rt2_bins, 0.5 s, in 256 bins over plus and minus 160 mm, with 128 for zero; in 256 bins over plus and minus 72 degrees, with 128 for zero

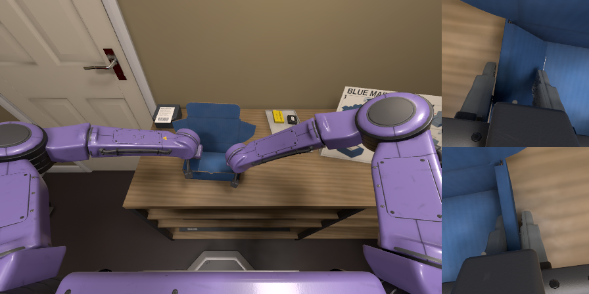R 520 -78 23, 52 -9 -85, -7 -100 6, 16. L 528 125 53, 44 8 -89, -6 -99 -12, 45. Base. Head 0 52. Camera 121 0 625, 62 0 -79, 0 -100 0

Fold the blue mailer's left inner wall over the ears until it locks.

0 128 128 128 128 128 128 215 130 137 130 130 125 127 187 128 128 128 128 128
